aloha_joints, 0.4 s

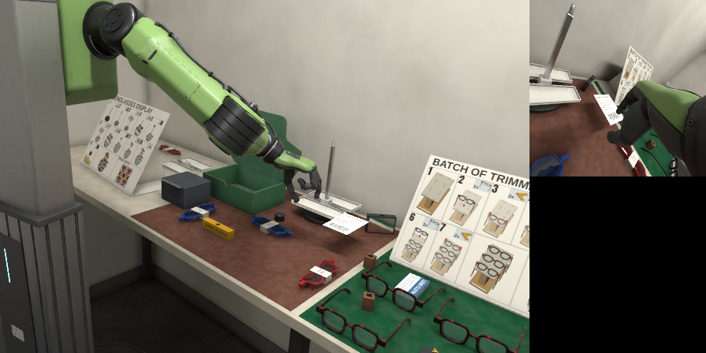R joints -30 64 121 -86 100, 347 -500 145, 9 -27 -96, 43 -86 28, 24, tips 14 20 124, 15 74 125, 6 43 74, -10 41 66. Torso joints 786. Base. Camera -652 -905 578, 83 44 -34, 49 -87 7
[-0.520, 1.117, 2.119, -1.494, 1.746, 0.25, 0.014, 0.020, 0.124, 0.015, 0.074, 0.125, 0.006, 0.043, 0.074, -0.010, 0.041, 0.066, 0.786, 0.000, 0.000, 0.000]

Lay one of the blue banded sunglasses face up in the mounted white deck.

[-0.871, 1.340, 2.107, -1.204, 1.730, 0.25, 0.015, 0.020, 0.124, 0.015, 0.074, 0.125, 0.006, 0.043, 0.074, -0.010, 0.041, 0.066, 0.786, 0.000, 0.000, 0.000]
